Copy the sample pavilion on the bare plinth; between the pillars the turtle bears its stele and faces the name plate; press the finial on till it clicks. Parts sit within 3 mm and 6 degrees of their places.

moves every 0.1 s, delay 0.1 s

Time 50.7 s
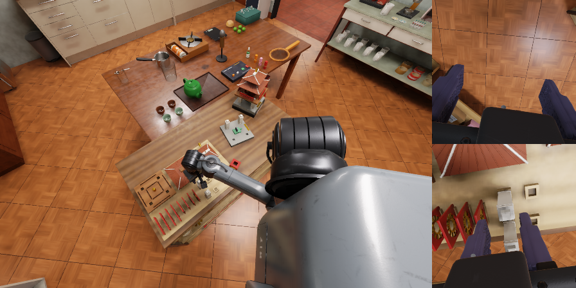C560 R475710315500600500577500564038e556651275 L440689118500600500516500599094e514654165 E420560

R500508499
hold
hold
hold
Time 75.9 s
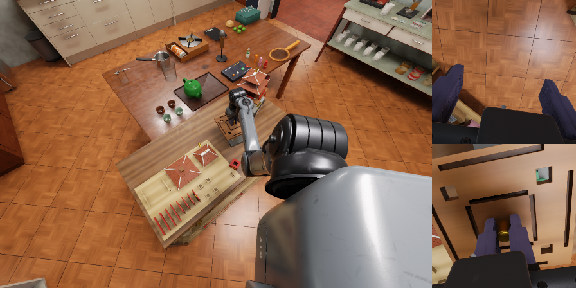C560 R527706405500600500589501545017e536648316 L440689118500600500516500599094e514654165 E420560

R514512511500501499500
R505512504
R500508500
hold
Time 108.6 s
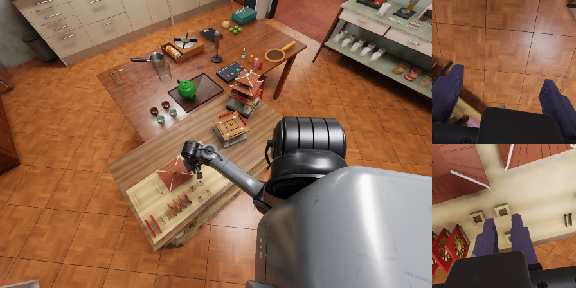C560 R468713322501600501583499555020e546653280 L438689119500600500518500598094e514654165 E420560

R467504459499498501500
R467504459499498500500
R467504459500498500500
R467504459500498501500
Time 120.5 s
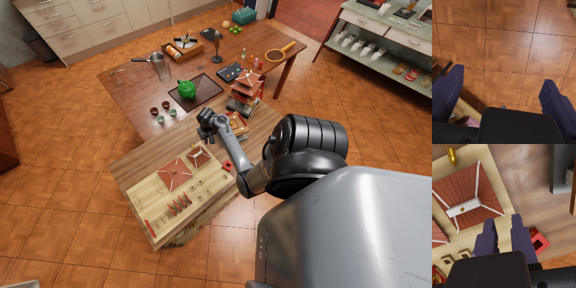C560 R485709365501600501588499548020e532654290 L438689119500600500518500598094e514654165 E420560

R470507454499498500500
R471507454499497500500
R470506455
R470507454500498500500
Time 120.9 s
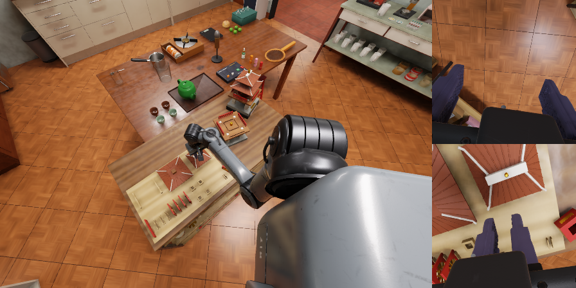C560 R471712344500600500586499551020e536654285 L438689119500600500518500598094e514654165 E420560

R470507454500497500500
R470507455
R470507455499498501500
R470506455499497501500
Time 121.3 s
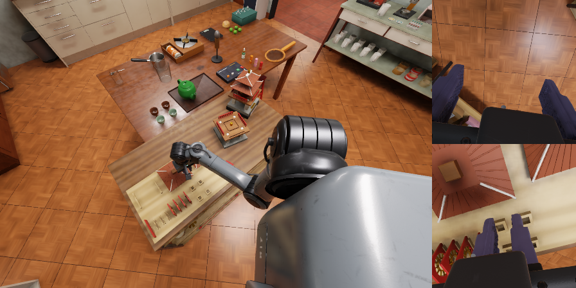C560 R458715324501600501584499553020e537654286 L438689119500600500518500598094e514654165 E420560

R470506454499497500500
R470506454500497500500
R469506455
R470506455500498501500
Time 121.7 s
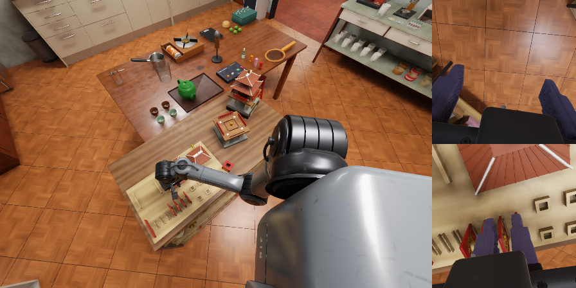C560 R445718303501600501582499557020e530653288 L438689119500600500518500598094e514654165 E420560

R470506454499497501500
R470506454499497500500
R470506454
R470506454500498500500
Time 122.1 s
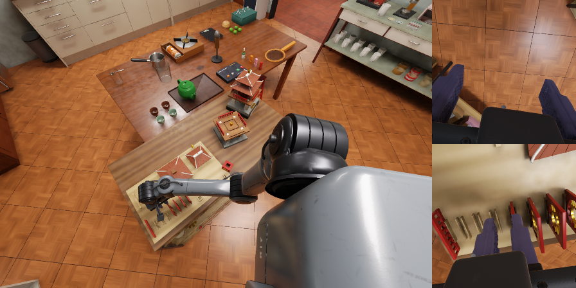C560 R431721283501600500580499560020e517651287 L438689119500600500518500598094e514654165 E420560

R471507455500497501500e463488492
R474512461499498501500
R480516470499498500500
R489517483
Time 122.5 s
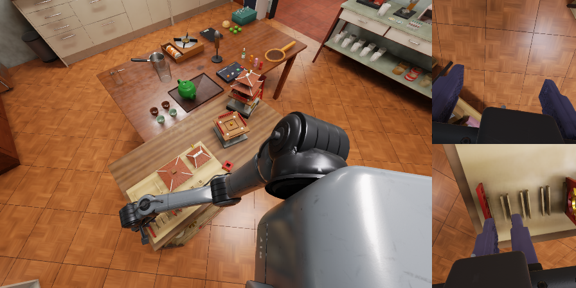C560 R419726264501600500578499563020e502645282 L438689119500600500518500598094e514654165 E420560

R496515494
R500509499
hold
hold
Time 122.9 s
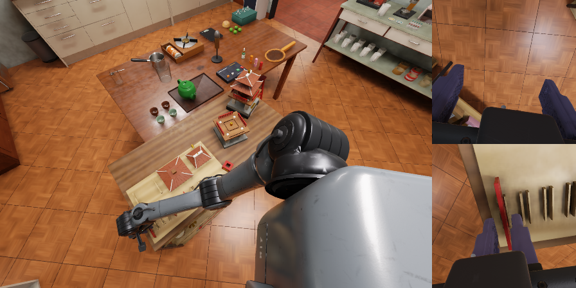C560 R417731261501600500577500563020e498643281 L438689119500600500518500598094e514654165 E420560

hold
hold
hold
R500508501
R501516501
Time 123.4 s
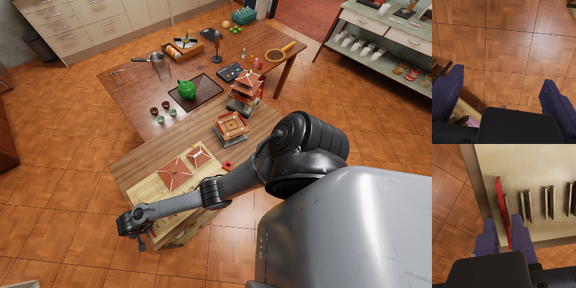C560 R417731261500600500577500563020e498643281 L438689119500600500518500598094e514654165 E420560

R501516500
R500512500
R499507501
hold
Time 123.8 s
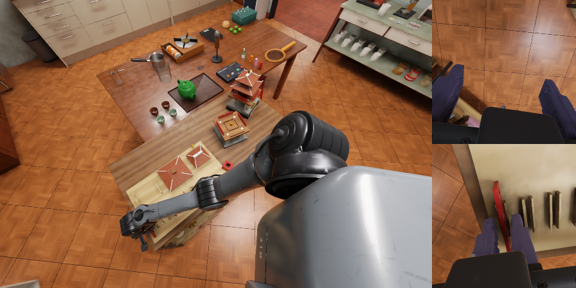C560 R417738261501600500577500563020e495641281 L438689119500600500518500598094e514654165 E420560

R500500500
hold
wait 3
R501500501
hold
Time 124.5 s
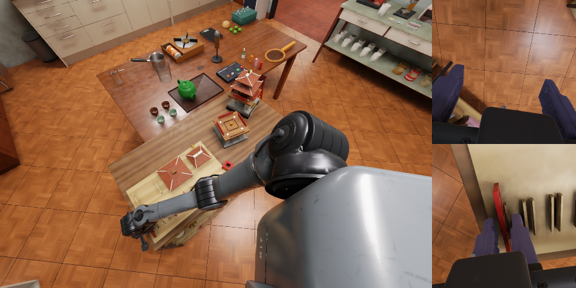C560 R417738261500600500577500563020e495641281 L438689119500600500518500598094e514654165 E420560

hold
hold
R500499500500500500480
hold
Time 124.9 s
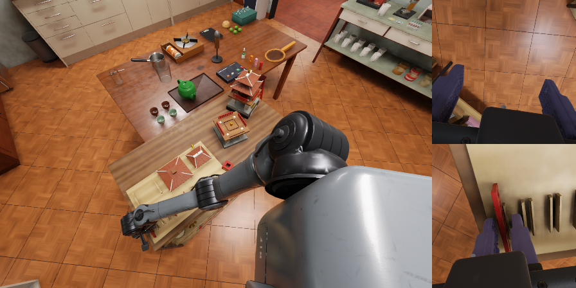C560 R418738262500600500577500563020e495641281 L438689119500600500518500598094e514654165 E420560

hold
hold
hold
hold
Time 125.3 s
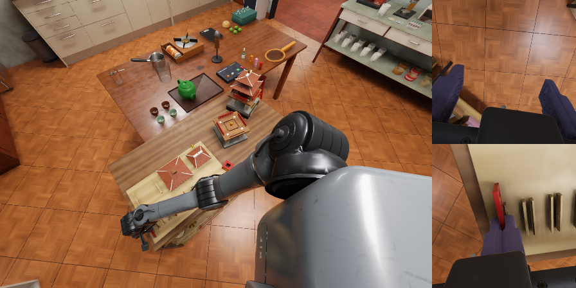C560 R417738262500600500577500563004e495641281 L438689119500600500518500598094e514654165 E420560

hold
hold
R500488500
R501474502
R507466508501502501500
